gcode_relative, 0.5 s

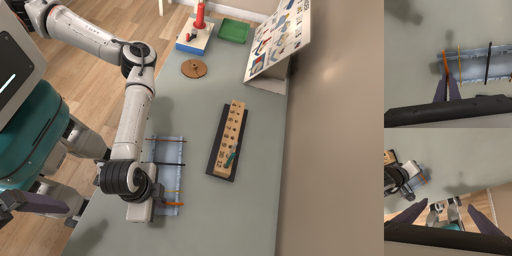R 280 -221 254, 4 9 -99, -52 -85 -10, 128. L 474 -88 47, 23 2 -97, -17 98 -2, 7. Base. Camera 542 -174 678, -4 49 -87, 98 20 7

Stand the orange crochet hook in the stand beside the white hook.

T2 G91 G1 X26.4 Y35.7 Z42.7 A-11.3 B7.5 C10.4 S0.0
